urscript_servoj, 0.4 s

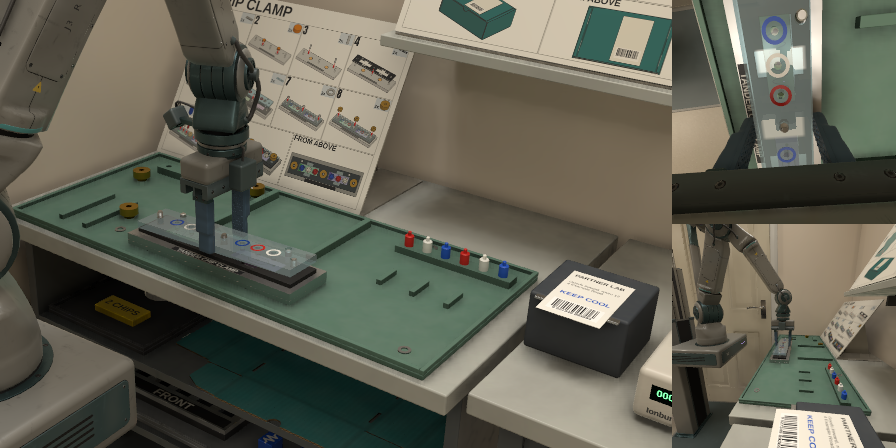R joints 35 24 36 127 -25 36 -67, 449 -27 51, 0 -1 -100, 100 -5 0, 56. Torso joints 452. Camera -497 -769 620, 78 47 -42, 53 -85 4
servoj([0.6035, 0.4201, 0.6290, 2.2098, -0.4426, 0.6290, -1.1749])
rq_move(126)
set_torso([0.452])

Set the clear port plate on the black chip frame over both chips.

servoj([0.6362, 0.3794, 0.6637, 2.1962, -0.3937, 0.6765, -1.2182])
rq_move(146)
